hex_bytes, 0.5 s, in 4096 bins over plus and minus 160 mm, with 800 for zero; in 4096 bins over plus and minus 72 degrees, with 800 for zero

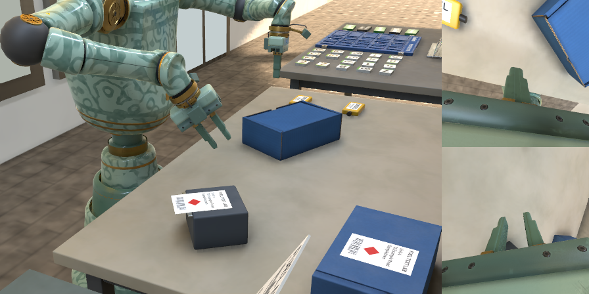R -4 455 1104, 56 82 10, 83 -56 4, 28. L 179 438 1610, -4 99 -13, -28 -14 -95, 0. Base. Camera 589, 0 40 92, 100 0 0

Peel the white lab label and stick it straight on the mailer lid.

50965F6736FE8257C1BEC800800800800800800FFF800800800
